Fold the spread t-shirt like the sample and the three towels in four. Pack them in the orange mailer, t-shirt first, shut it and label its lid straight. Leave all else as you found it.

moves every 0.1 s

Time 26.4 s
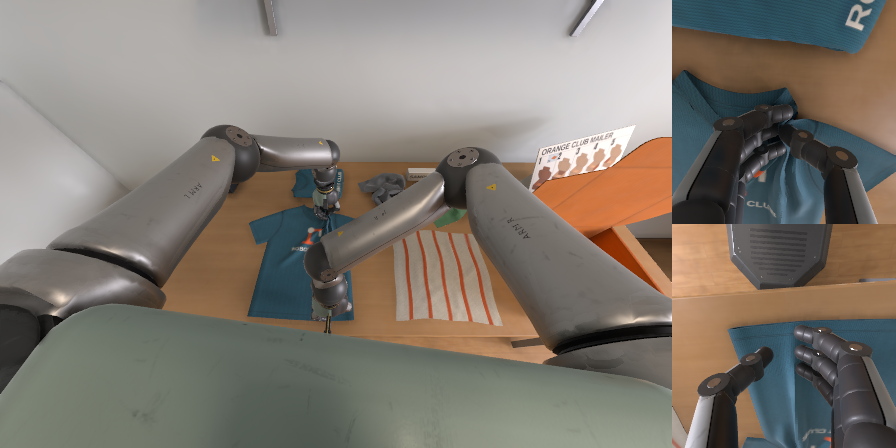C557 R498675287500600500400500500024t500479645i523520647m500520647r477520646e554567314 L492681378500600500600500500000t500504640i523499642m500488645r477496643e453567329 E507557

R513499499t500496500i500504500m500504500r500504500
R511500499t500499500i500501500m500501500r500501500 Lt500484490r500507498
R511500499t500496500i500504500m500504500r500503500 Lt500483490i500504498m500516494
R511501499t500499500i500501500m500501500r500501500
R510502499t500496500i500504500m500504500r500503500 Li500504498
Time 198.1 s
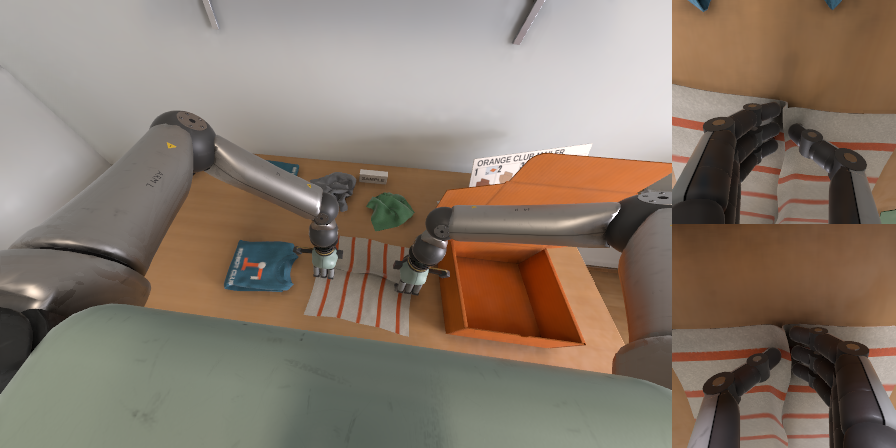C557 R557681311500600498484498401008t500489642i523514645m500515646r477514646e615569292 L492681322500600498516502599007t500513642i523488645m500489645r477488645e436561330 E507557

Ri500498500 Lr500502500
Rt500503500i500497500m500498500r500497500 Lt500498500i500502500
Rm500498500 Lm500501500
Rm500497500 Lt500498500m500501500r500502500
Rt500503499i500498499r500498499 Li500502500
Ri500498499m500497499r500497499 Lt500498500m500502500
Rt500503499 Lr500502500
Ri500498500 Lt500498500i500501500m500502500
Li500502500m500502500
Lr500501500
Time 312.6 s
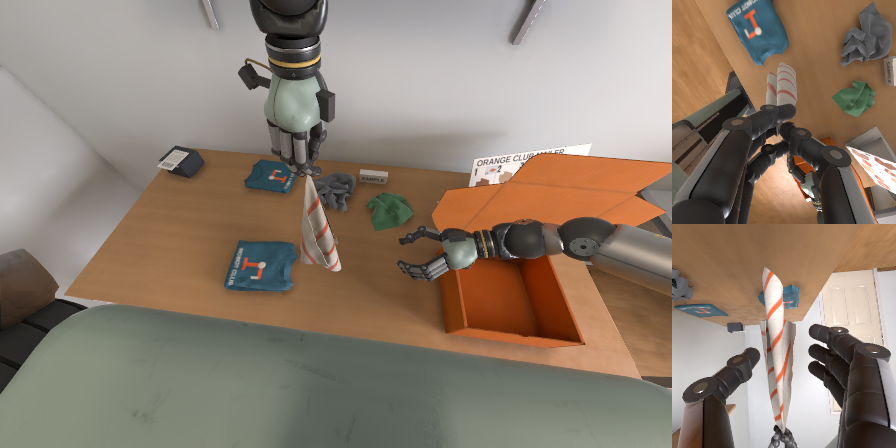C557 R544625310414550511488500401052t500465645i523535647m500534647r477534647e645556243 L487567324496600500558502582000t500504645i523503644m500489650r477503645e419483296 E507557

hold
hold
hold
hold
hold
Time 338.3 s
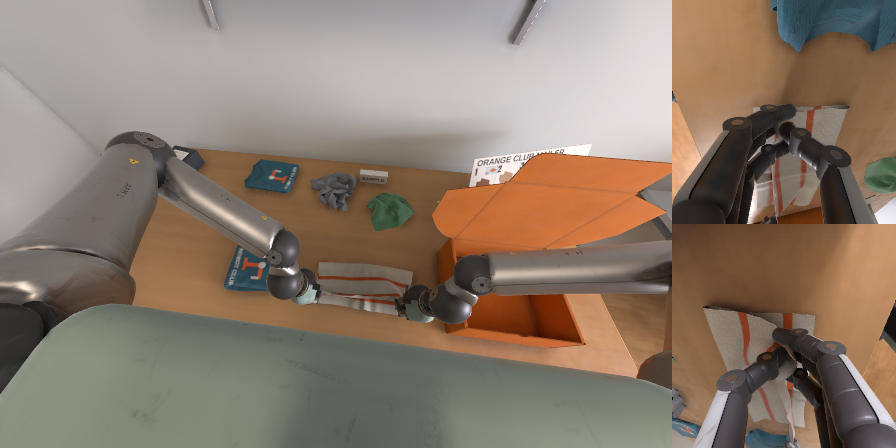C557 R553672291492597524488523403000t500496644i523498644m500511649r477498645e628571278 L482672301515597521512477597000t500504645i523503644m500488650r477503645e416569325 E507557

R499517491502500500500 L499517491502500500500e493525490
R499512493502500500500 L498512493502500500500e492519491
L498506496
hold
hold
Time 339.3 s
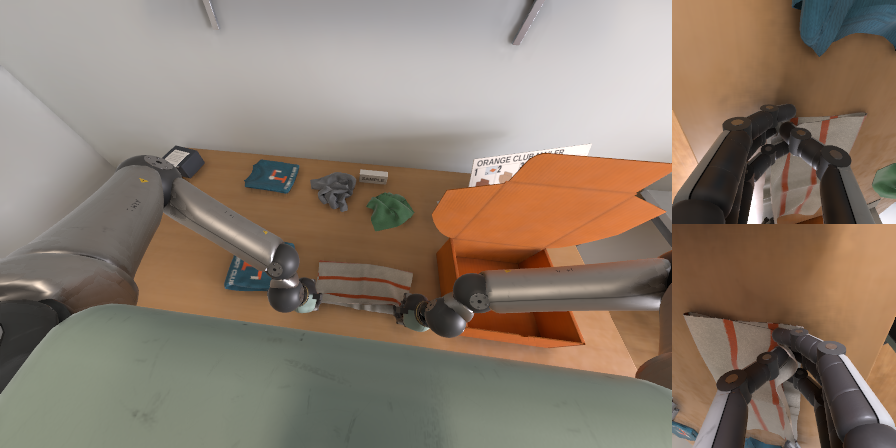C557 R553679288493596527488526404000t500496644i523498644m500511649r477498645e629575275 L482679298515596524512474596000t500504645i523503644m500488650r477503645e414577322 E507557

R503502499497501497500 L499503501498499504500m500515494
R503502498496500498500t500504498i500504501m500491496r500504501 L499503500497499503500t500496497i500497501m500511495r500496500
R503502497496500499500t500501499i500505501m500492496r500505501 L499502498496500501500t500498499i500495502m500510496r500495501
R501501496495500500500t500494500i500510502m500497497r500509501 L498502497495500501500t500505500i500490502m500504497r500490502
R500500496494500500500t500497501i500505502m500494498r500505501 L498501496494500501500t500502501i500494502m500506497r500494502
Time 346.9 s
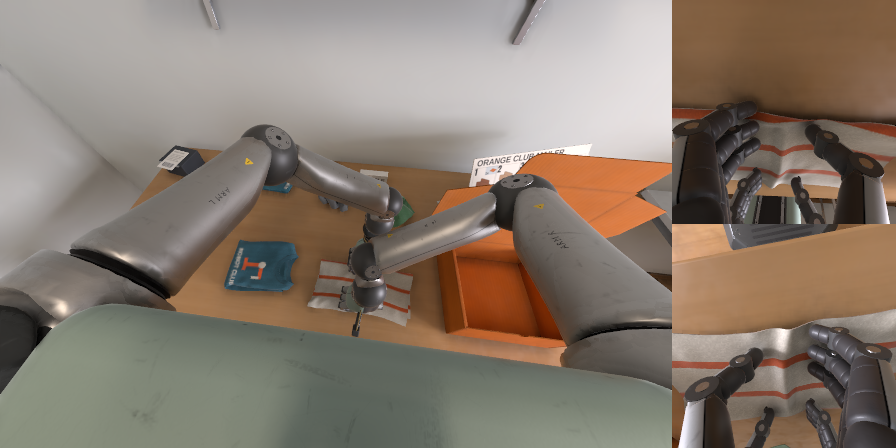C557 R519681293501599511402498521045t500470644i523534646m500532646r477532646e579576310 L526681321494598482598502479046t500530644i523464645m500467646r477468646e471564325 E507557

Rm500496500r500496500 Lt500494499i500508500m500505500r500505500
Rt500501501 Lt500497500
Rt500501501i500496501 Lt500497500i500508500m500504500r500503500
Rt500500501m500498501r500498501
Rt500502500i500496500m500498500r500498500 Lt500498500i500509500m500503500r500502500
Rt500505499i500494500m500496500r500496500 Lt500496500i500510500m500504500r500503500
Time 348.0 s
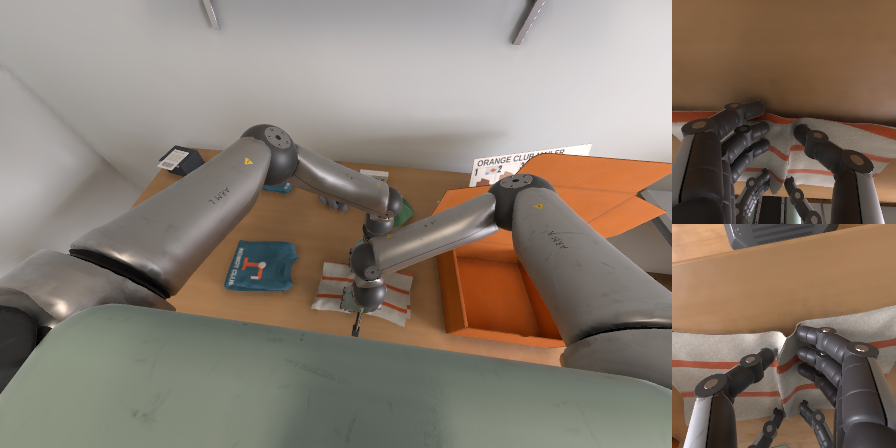C557 R519681293501599511402499521022t500482642i523521645m500521645r477521645e579576310 L525681322494598482598502480024t500519642i523472646m500477646r477479646e471564325 E507557

Rt500503500i500496500m500497500r500497500 Lt500497500i500509500m500503500r500503500
Rt500503500m500497500r500497500 L501503498t500497500i500508500m500503500
Rt500503500i500497500m500497500r500497500 Lt500497500i500508500r500503500
Rt500503500i500497500m500497500r500497500 Lt500497500i500508500m500503500
Rt500503500i500497500 Lt500497500i500509500r500503500
Rt500503500i500497501m500497500r500497500 Lm500503500
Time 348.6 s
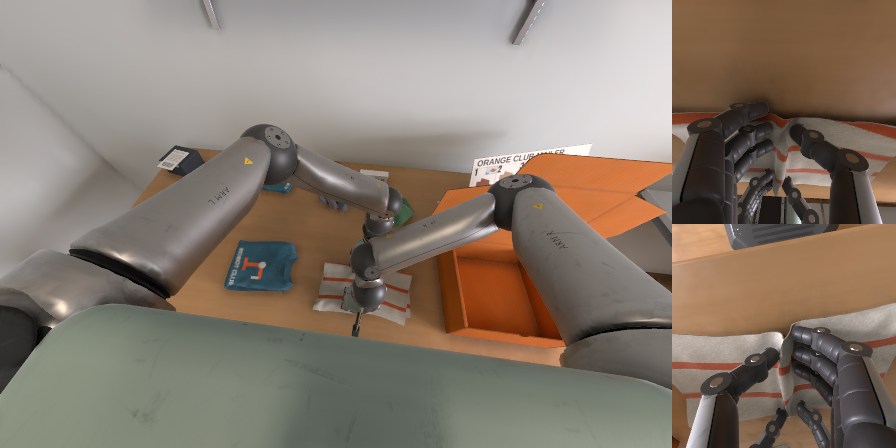C557 R519681293501599511402499521013t500486642i523517645m500517645r477517645e579577310 L525680322494598483598502480016t500515642i523476646m500481646r477483646e471564325 E507557

Rt500503500i500497501m500497500r500497500 Lt500497499i500509499m500503499r500503499
L502503498499501498500m500503499
Rt500503499i500497500m500497500r500497500 Lt500497499i500508499m500503499r500502499
R501501499499500499500t500503499i500497500m500497500r500497500 Lt500498500
Ri500497500 L500502498
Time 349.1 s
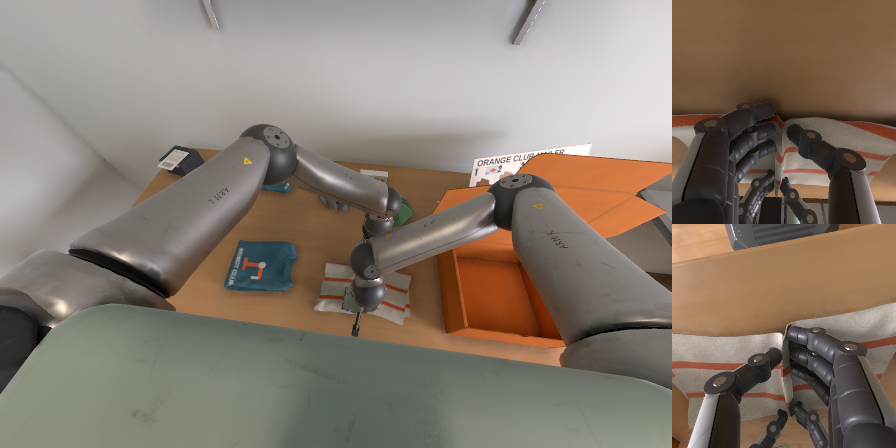C557 R519681293502600510402499521006t500490642i523513645m500513645r477513645e579576310 L526681322495598483598501479010t500512642i523483645m500484645r477485645e471564325 E507557

Rt500503500m500498500r500498500 Lt500499500m500502500r500501500
Ri500498500m500498500r500498500 Lt500498500i500503501m500502500r500502500
Ri500498500 L500501498499500499500i500503501m500502500
R501500499t500502499i500498500m500497499r500498499 Li500503501m500502500
Rt500503499i500498500r500498499 Lt500498500i500504500m500502500r500502500
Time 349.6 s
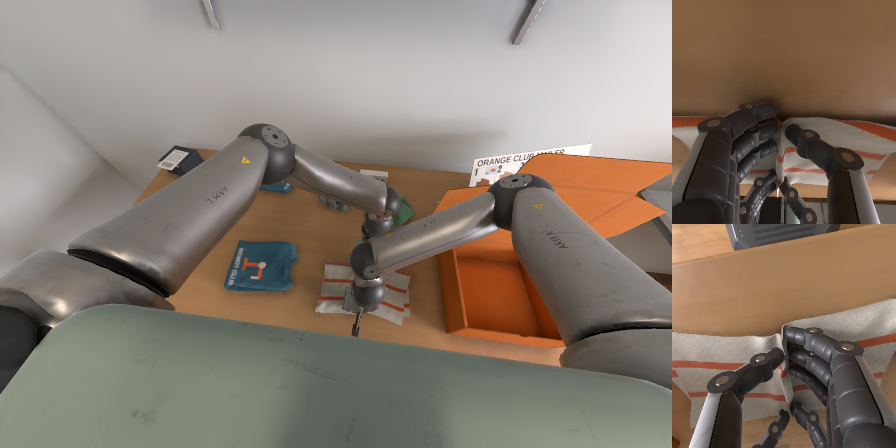C557 R520681293502600510402500521002t500492642i523510645m500512645r477511645e579576310 L525680322496598482598501479006t500510642i523484645m500486645r477487645e470564325 E507557

R500499499i500498500 Lm500502500
L501501497t500498500i500504500m500502500
R500498499r500499500 L501500497m500502500r500502500
Rm500497499 L500499498i500503500m500503499
R499498499r500499500 Lt500498499r500502500
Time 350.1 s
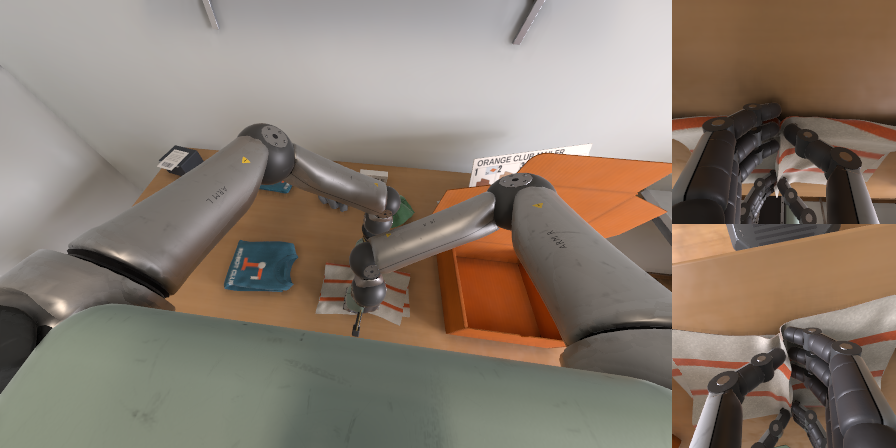C557 R520681293502600510402500521001t500493642i523509645m500511645r477509645e579576310 L526680321496598482598500479004t500509642i523488645m500487645r477489645e470564325 E507557

Li500502500
R499499499 Lt500500501i500500501m500501501r500500501
Ri500498500r500499500 Lt500503502i500498501m500500501r500498501
Li500498501
Rt500502500 Lt500501501i500499501m500501500r500500501
hold
Rm500496499 Lr500501500
Rt500503499r500499500 Lt500499500i500501500m500501500r500501499
L499500499m500502500r500501499
Ri500498500 Lt500498500
Rr500499500 Lr500501500
Lm500502499
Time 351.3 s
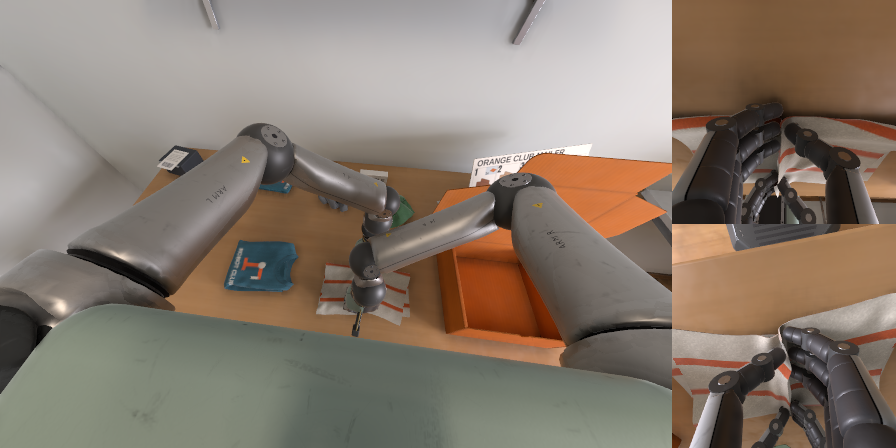C557 R519680293502600510402500521001t500493642i523508646m500511646r477508645e578576310 L525680321496598482598500479003t500509643i523490645m500489646r477490645e469564325 E507557

Rm500495499 Lt500497499i500501500m500503499r500502500
Rt500504499r500499500 Li500502500
Lt500496499
Rt500503499m500496499 Lr500501500
Rt500499500i500501500m500498499r500501500 Li500501500m500504499r500501500
Rt500493502i500505501m500502500r500505501 Lt500495498i500502500r500502500
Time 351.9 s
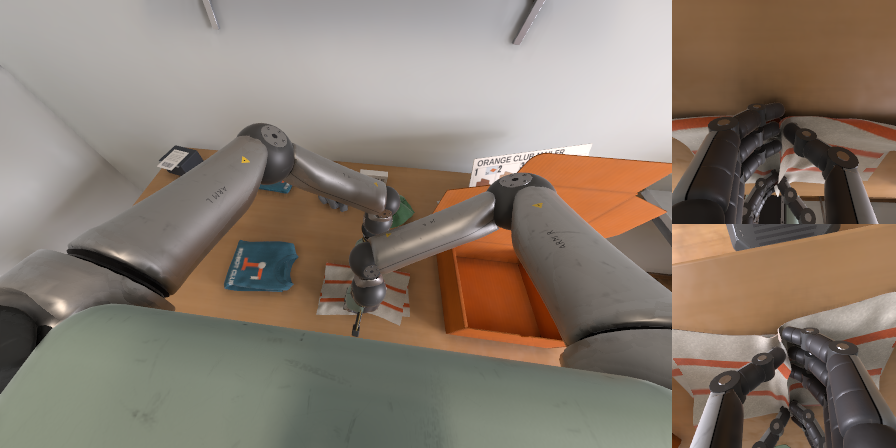C557 R519680293502600510402500521001t500493643i523508646m500511646r477508645e578576310 L525680321496598482598500479002t500508644i523491645m500489646r477492646e469564325 E507557

Rt500491502i500507501m500504500r500507501 Lm500505498
Rt500491502r500506501 Lt500494497i500502499m500506498r500503499
Rt500494501 Li500502499
hold
Rt500499500 Lt500497499i500499500m500505499r500499500
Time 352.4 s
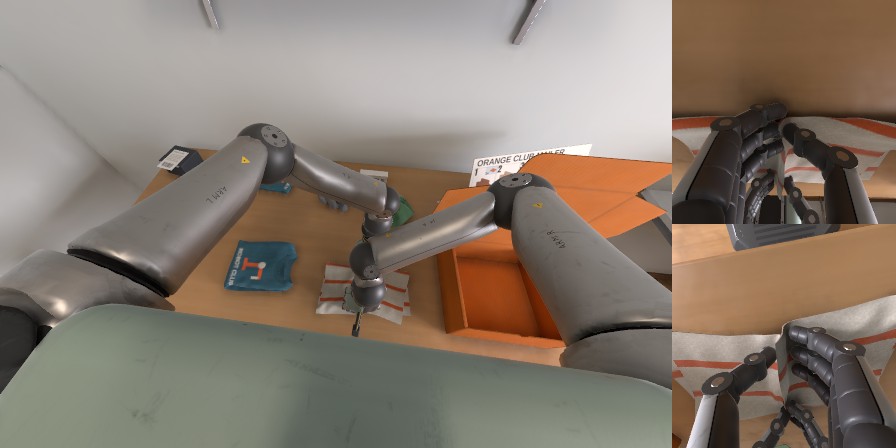C557 R519680293502600510402500521014t500483645i523514647m500515646r477514646e578576310 L525680321496598482598500479001t500507643i523494645m500489646r477494645e469564325 E507557

R499498499t500497500i500503500m500503500r500503500 Lt500499500i500498501m500503499r500498501
R500497499
R500496499t500497500i500504500m500504500r500504500 L499499499t500499500
R499496499t500496500i500504500m500504500r500504500 L499498499
R499496500 L499497499
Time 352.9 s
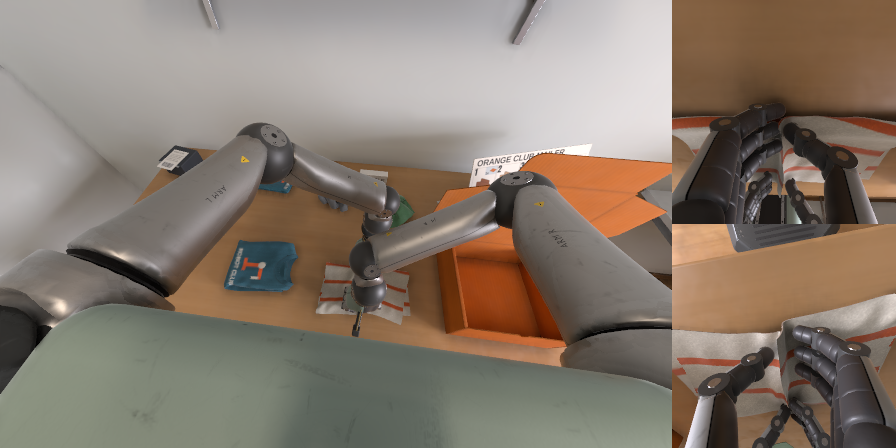C557 R519679293502600510402500521022t500480645i523519647m500519646r477519646e578575310 L525680321496598482598500479002t500508644i523492645m500489647r477493646e469564325 E507557

R499496500t500495500i500505500m500505500r500505500 L499495498
R500496499t500497500i500503500m500503500r500503500 L499492498
Rt500494500i500506500m500505500r500506500 L500490499m500503499
Rt500497500i500503500m500502500r500503500 L500489499
Rt500495500i500505500m500505500r500505500 L499489499
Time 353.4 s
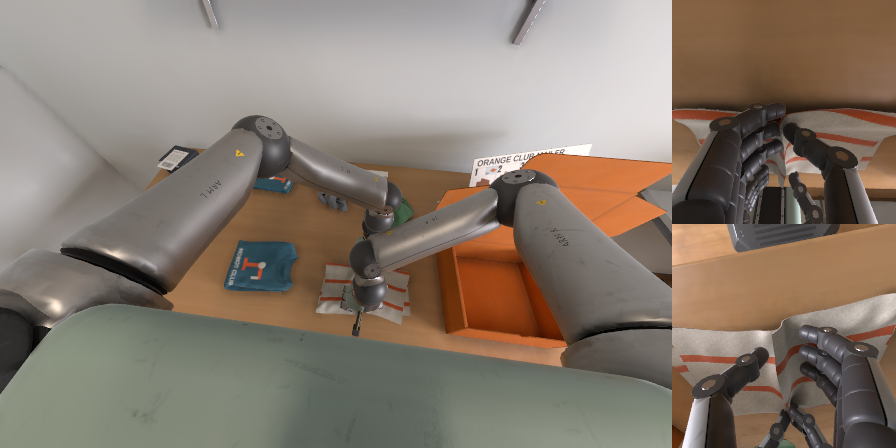C557 R520678293502600510402500521032t500474645i523524647m500524647r477524646e579575310 L525676321496598482598500479002t500508644i523492646m500489646r477493646e468561326 E507557

Rt500497500i500502500m500502500r500502500 L499488499
Rt500495500i500505500m500505500r500505500 L500488498
Rt500497500i500502500m500502500r500502500 L500488498
Rt500495500i500505500m500505500r500505500 L499489498
Rt500497500i500502500m500502500r500502500 L499491498
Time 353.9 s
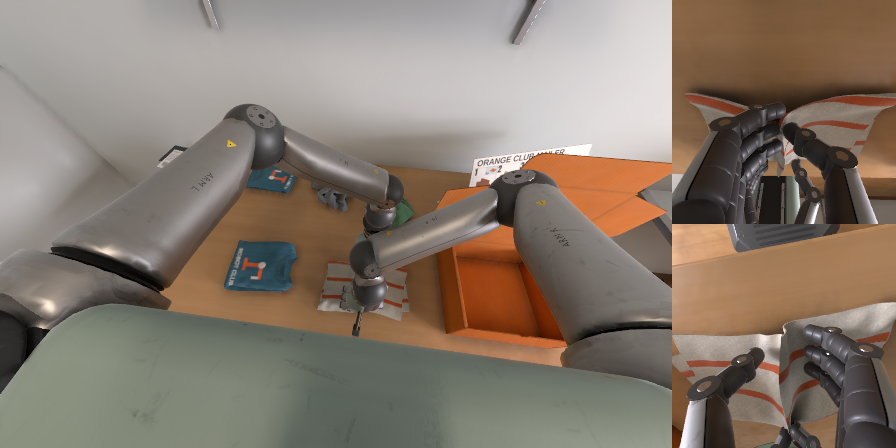C557 R520678293502600510402500521043t500469645i523530647m500529647r477530647e579575310 L525670320496598482598500479001t500508644i523492646m500489646r477493646e467557327 E507557

Rt500495500i500505500m500505500r500505500 L499492499
Rt500498500i500502500m500502500r500502500 L500493499
Rt500495500i500505500m500505500r500505500 L500495499
Rt500492500i500507500m500508500r500507500
Ri500507500r500507500
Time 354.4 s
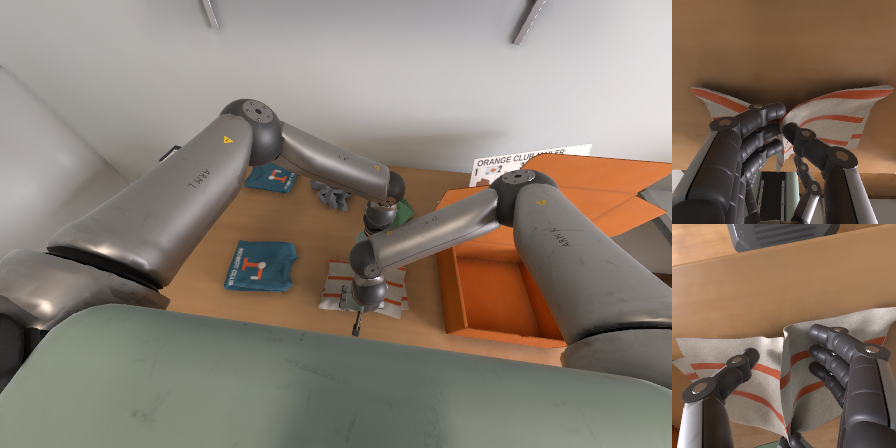C557 R520678293502600510402500521056t500463645i523536647m500536647r477536647e579575310 L525667320496598482598500479001t500508644i523492646m500489646r477493646e466555328 E507557

hold
hold
hold
R499499500501500499500i500501500m500501500r500501500 L499496500499500500500
R500497500503500499500t500498500i500502500r500502500 L499492500
R500496500504500499500m500502500 L499489501
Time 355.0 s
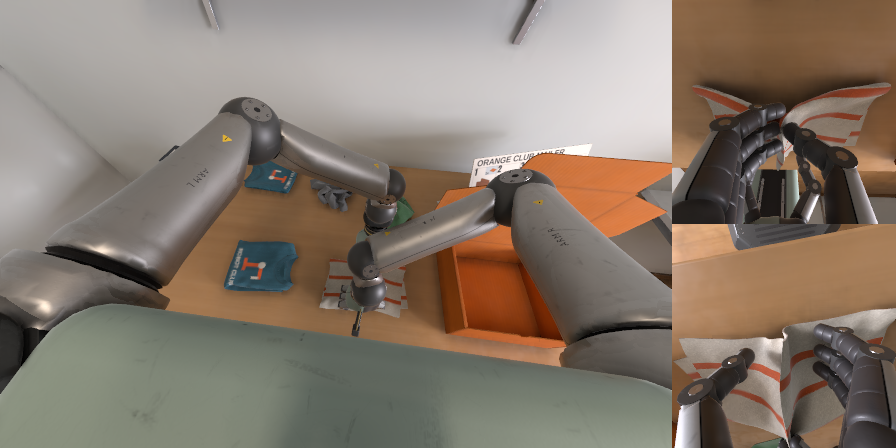C557 R520678293503599512402500521063t500459645i523540647m500540647r477540646e577574310 L525666320496598481598500479001t500508644i523492646m500489646r477493646e466555328 E507557

R500496500504500499500 L500487501499500500500
R500495500504500499500t500498500i500502500m500502500r500502500 L500484502
R500494500505500499500e492494504 L500483503499500500500e500487501
R500494500505500499500t500498500i500502500m500502500r500502500e489491505 L500483503498500501500
R500495500505500499500e485491504 L500483502498500501500
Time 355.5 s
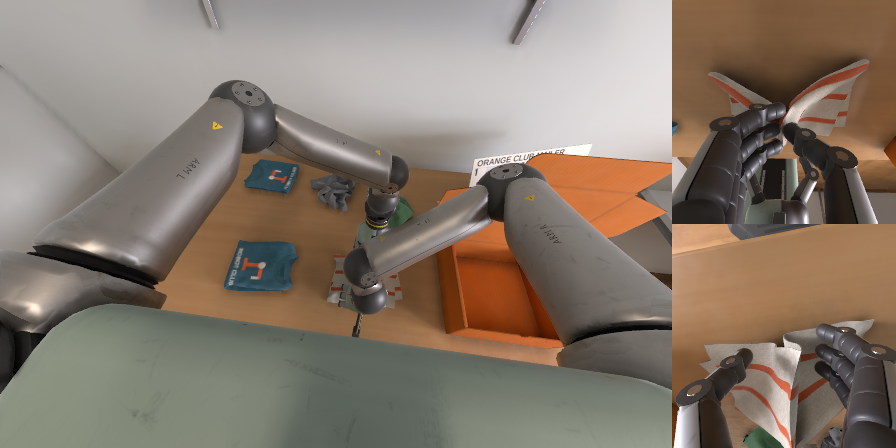C557 R520675294504598520402500521067t500457645i523542647m500542647r477542646e573572312 L525658322495598479598500479001t500508644i523492646m500489646r477493646e465549328 E507557

R500495500505500499500t500498500i500502500m500502500r500502500e486490505 L500484502
R500495500504500499500e486490504 L499486502499500500500
R500496500503500499500t500498500i500502500m500502500r500502500e488489504 L499489501
R500498499502500499500m500501500e491492503 L499492500499500500500
R500498499e495495501 L500495500
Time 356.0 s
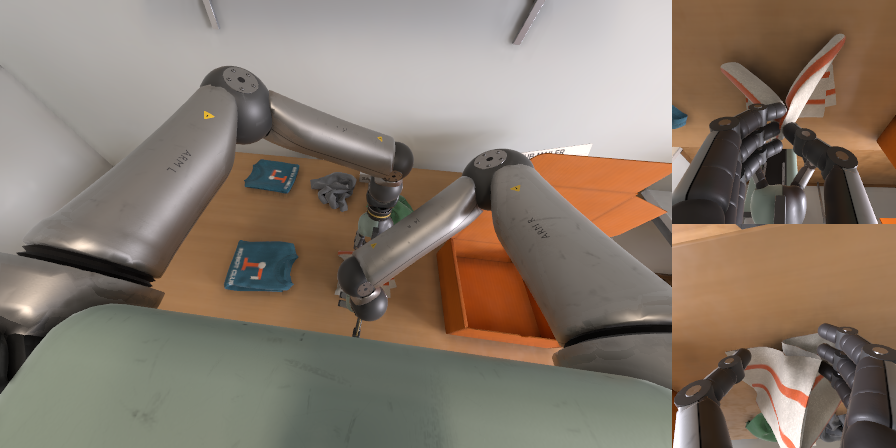C557 R520673294505596526402500521071t500455645i523544647m500544647r477544646e565567314 L525652323495597477598500479001t500508644i523492646m500489646r477493646e465545328 E507557

hold
hold
hold
hold
hold
R496499499501500500500
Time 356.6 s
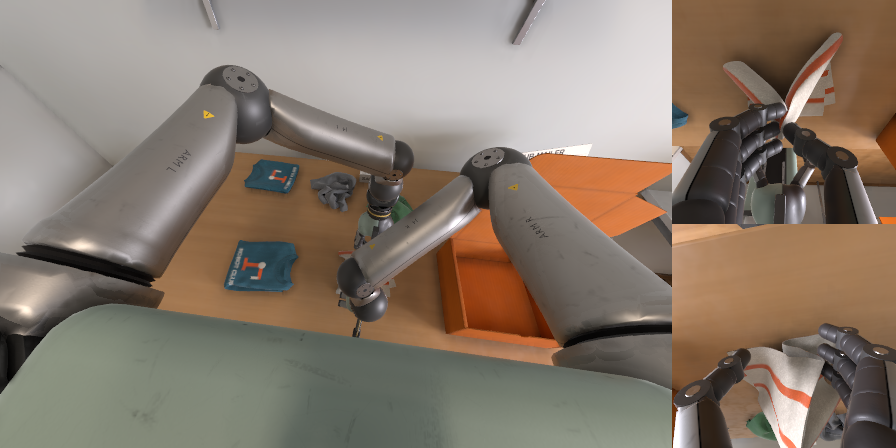C557 R520673294506596527402500521072t500454645i523544647m500544647r477544646e564567314 L526651323495597476598500479001t500508644i523492646m500489646r477493646e465545328 E507557

R493498500
R492497500501500500500e489496500
R492496501502500499500e484492502
R494495502503499499500e484490502
R497494504503500499500t500501500i500499500r500499500e488487503
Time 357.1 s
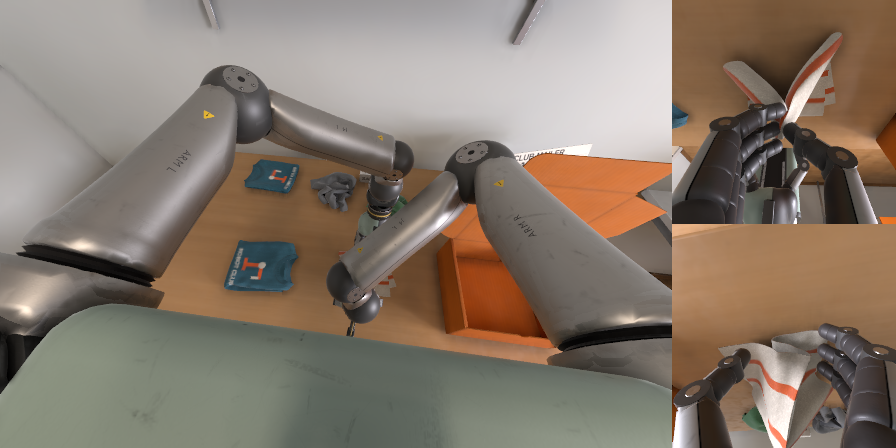C557 R517671296506595530402500521072t500454645i523544647m500544647r477544646e557564315 L526651323495597476598500479001t500508644i523492646m500489646r477493646e465545328 E507557

R500494506503500499500
R501494509504500499500i500500499
R502494511i500499500m500499500
R503494511503500500500
R503494510
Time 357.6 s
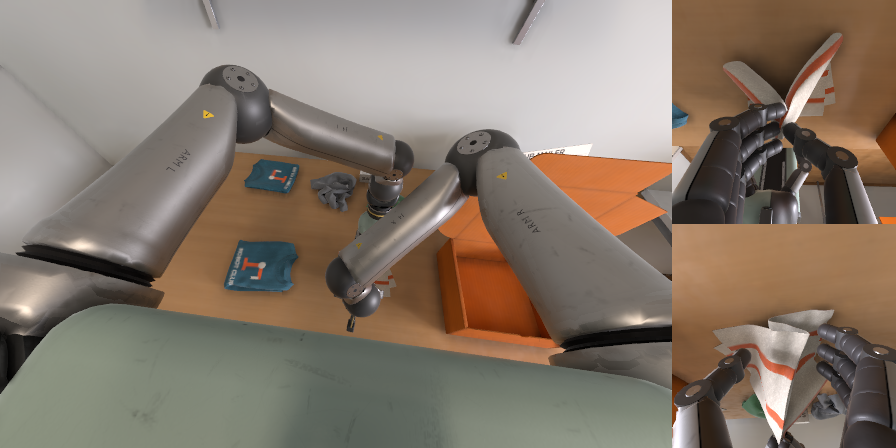C557 R518668302507593535402500521071t500455645i523543647m500543647r477544646e556560315 L526651323495597476598500479001t500508644i523492646m500489646r477493646e465545328 E507557

R502496507502500499500
R500497503
R499499500
hold
Rt500502500i500498500m500498500r500498500
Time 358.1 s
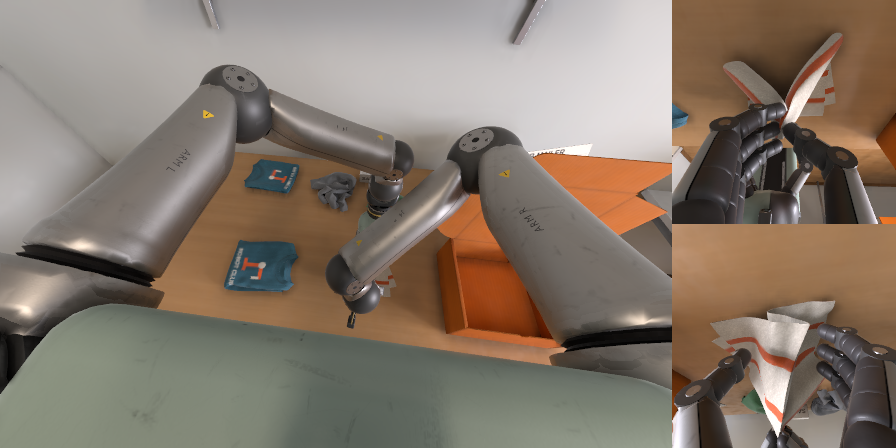C557 R518667303508593537402500521071t500455645i523543647m500543647r477544646e556559316 L526651323495597476598500479001t500508644i523492646m500489646r477493646e465545328 E507557

R501499499i500499500m500499500r500499500
Rt500506500i500497500m500497500r500497500
Rt500501500i500499500m500499500r500499500
Rt500504500i500498500m500498500r500497500
Rt500501500r500499500
R500499498i500499500m500499500
Rt500505500i500497500m500497500r500498500
R500500499t500501500i500499500m500499500
R500500499t500502500i500499500m500499500r500499500
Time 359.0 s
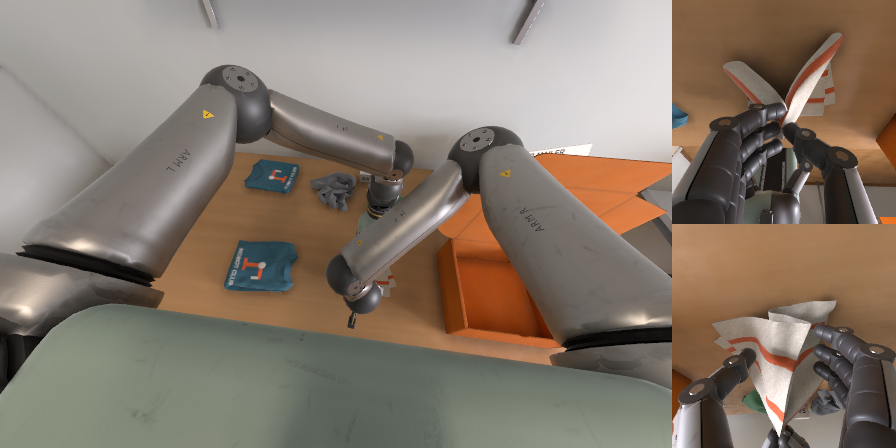C557 R518667303508593537402500521061t500461645i523539647m500539647r477540646e556559316 L526651323495597476598500479001t500508644i523492646m500489646r477493646e465545328 E507557

Rt500499500i500499500m500499500r500498500
Rt500502500i500498500m500498500
R500499499t500501500i500499500m500499500r500499500
Rt500505500i500498500m500498500r500498500
Rt500501500
Rt500502500r500499500
Rt500505500i500496500m500496500r500497500
Rt500502500i500498500m500498500r500498500
R501499499t500501500i500499500m500499500r500499500
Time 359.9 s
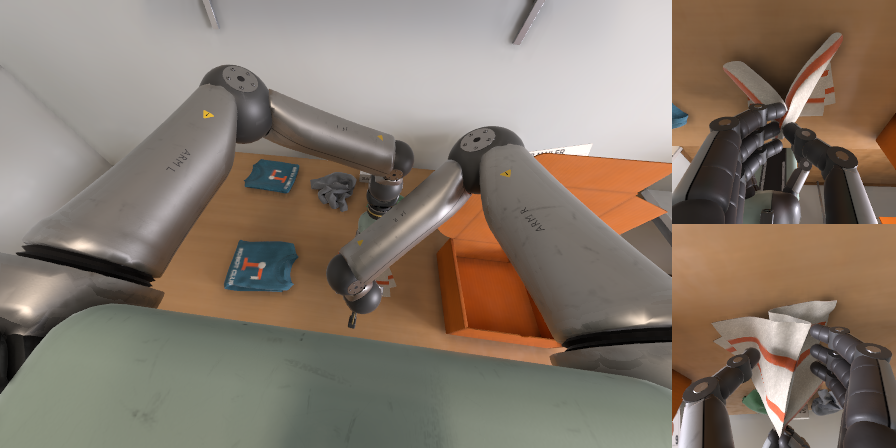C557 R518667303508593537402500521052t500465645i523535647m500535647r477536647e556559316 L526651323495597476598500479001t500508644i523492646m500489646r477493646e465545328 E507557

Rt500504500i500498500m500498500r500497500
R501500498t500502500r500499500
Rt500502500i500495500m500495500r500495500
Rt500503500i500498500m500498500r500498500
R500499499t500507498i500497499m500497499r500496499
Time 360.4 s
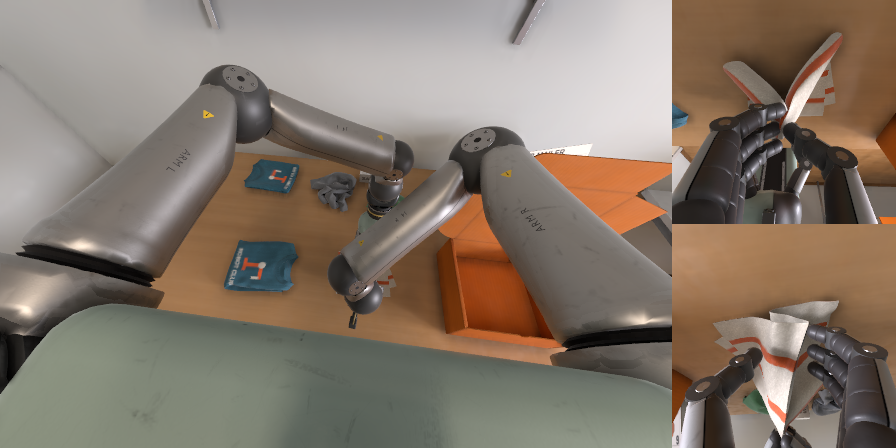C557 R519667303508593537402500521048t500467645i523533647m500533647r477533647e557559316 L526651323495597476598500479001t500508644i523492646m500489646r477493646e465545328 E507557

Rt500503500i500497500m500498500r500498500
Rt500501500i500499500m500499500r500499500
R500499499t500502500i500498500m500498500r500499500
Rt500501500m500499500r500499500
R501499499t500502500i500495500m500495500r500496500
Rr500496500
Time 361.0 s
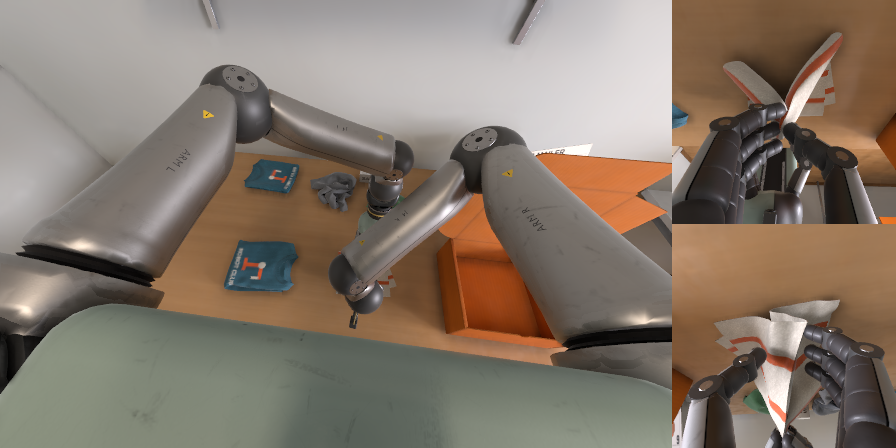C557 R519667303508593536402500521039t500472645i523528647m500528647r477529646e557559316 L526651323495597476598500479001t500508644i523492646m500489646r477493646e465545328 E507557

Rr500495500
Rt500503500i500499500m500499500r500499500
Rt500500501m500499500
Rt500501500i500499500r500499500
Rt500504499i500497500m500497500r500497500
Rt500502500
Ri500499500m500499500r500500501
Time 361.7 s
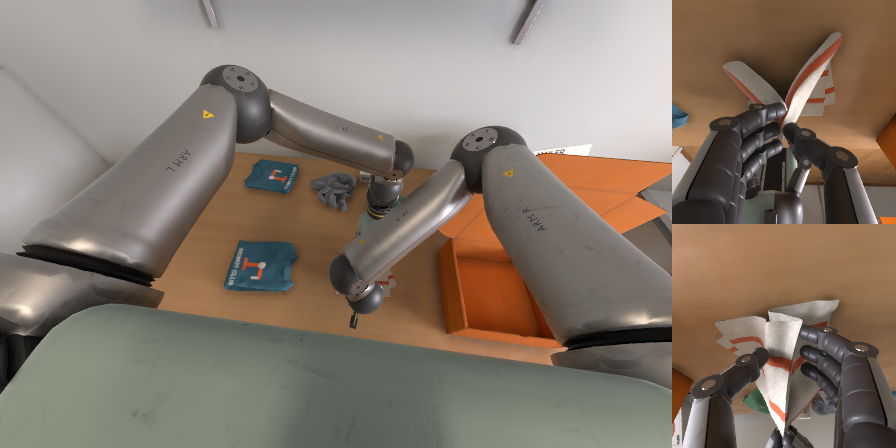C557 R519667303508593537402500521031t500475645i523523647m500524646r477524646e557559316 L526651323495597476598500479001t500508644i523492646m500489646r477493646e465545328 E507557

Rt500505499i500498499m500498499r500499499
R501500498t500502500i500497500m500497500r500498500
Rt500501500i500499500m500499500r500499500
Rt500503499i500498500m500498500r500498500
R500499499t500507498i500496499m500496499r500495499
Rt500509497
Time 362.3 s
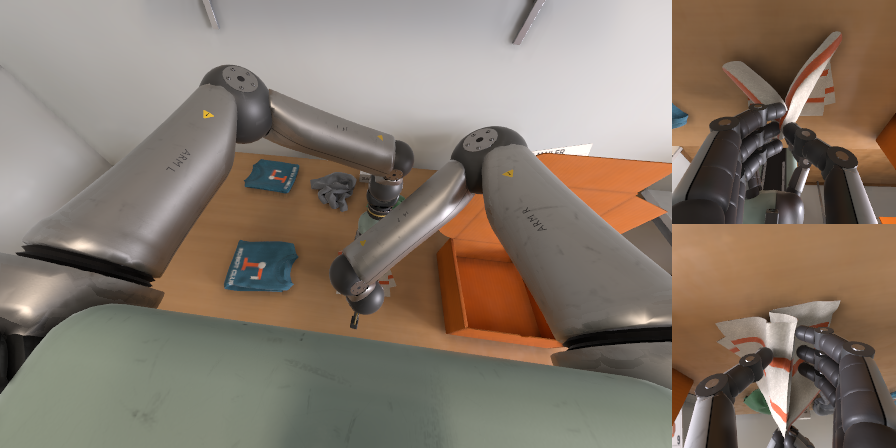C557 R520667303508593537402500521022t500481643i523520646m500520646r477521646e558559316 L526651323495597476598500479001t500508644i523492646m500489646r477493646e465545328 E507557

Ri500496499m500496499r500495499
Rt500505499i500497500m500497500
R500499499t500504500i500497500m500497500r500497500
R501499499t500503500i500497500
Rt500503500i500497500m500497500r500497500
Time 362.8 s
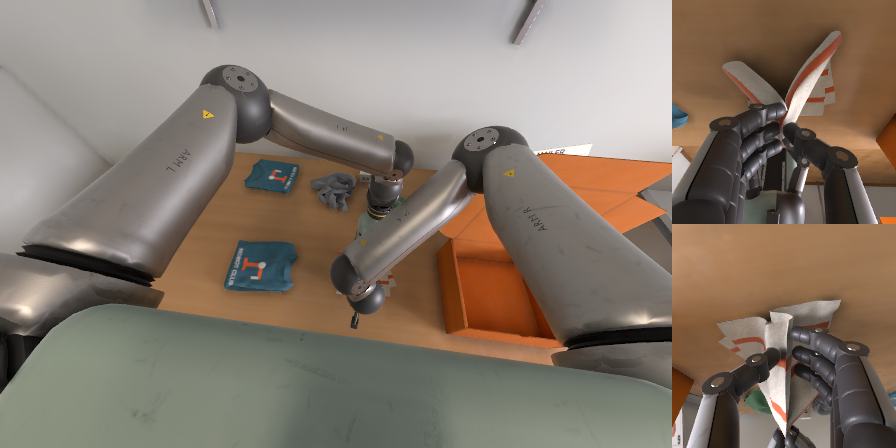C557 R520667303508593536402500521011t500488642i523515645m500516645r477517645e558559316 L526651323495597476598500479001t500508644i523492646m500489646r477493646e465545328 E507557

Rt500503500i500497500m500497500r500497500
R501499499m500497500r500497500
Rt500503500i500497500m500497500r500497500
Rm500497500r500497500
R500500498t500503499i500497499
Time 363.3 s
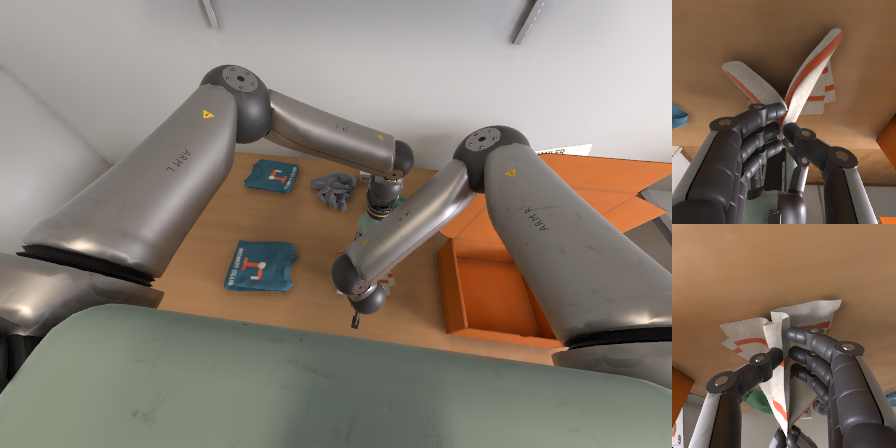C557 R520667303508593537402500521003t500491642i523512646m500512645r477512645e558559316 L526651323495597476598500479001t500508644i523492646m500489646r477493646e465545328 E507557

Rt500503499i500497499m500497499r500497499
R500499499
Ri500498500
R500498499t500502500r500499500
Rm500498500
